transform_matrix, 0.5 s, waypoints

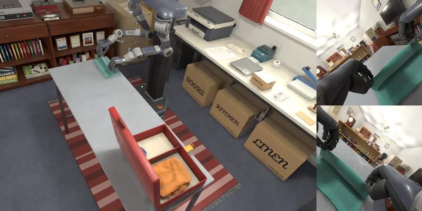R 431 -102 69, 44 13 -89, 86 22 45, 0, tips 16 43 121, 21 59 124, 4 58 124, -12 55 121, -28 57 109. L 432 99 68, 44 -13 -89, -86 23 -45, 0, tips 16 -43 122, 21 -58 125, 4 -56 124, -12 -52 121, -28 -54 109. Base. Camera 1088 1464 1120, -49 -55 -68, -82 56 13
right matrix: -0.255 0.863 0.437 0.431 0.967 0.221 0.127 -0.102 0.013 0.455 -0.891 0.069; gripper: 0.000; thumb: 0.016 0.043 0.121; index: 0.021 0.059 0.124; middle: 0.004 0.058 0.124; ring: -0.012 0.055 0.121; little: -0.028 0.057 0.109
left matrix: -0.265 -0.861 0.435 0.432 -0.964 0.230 -0.131 0.099 0.013 -0.454 -0.891 0.068; gripper: 0.000; thumb: 0.016 -0.043 0.122; index: 0.021 -0.058 0.125; middle: 0.004 -0.056 0.124; ring: -0.012 -0.052 0.121; little: -0.028 -0.054 0.109
base: 0.000 0.000 0.000

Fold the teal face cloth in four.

right matrix: -0.242 0.838 0.490 0.412 0.970 0.209 0.122 -0.102 0.000 0.505 -0.863 0.051; thumb: 0.016 0.047 0.120; index: 0.021 0.054 0.123; middle: 0.004 0.057 0.124; little: -0.028 0.058 0.109
left matrix: -0.257 -0.837 0.484 0.414 -0.966 0.219 -0.134 0.100 0.006 -0.502 -0.865 0.051; thumb: 0.016 -0.050 0.119; index: 0.021 -0.050 0.123; middle: 0.004 -0.054 0.123; ring: -0.012 -0.053 0.121; little: -0.027 -0.055 0.109
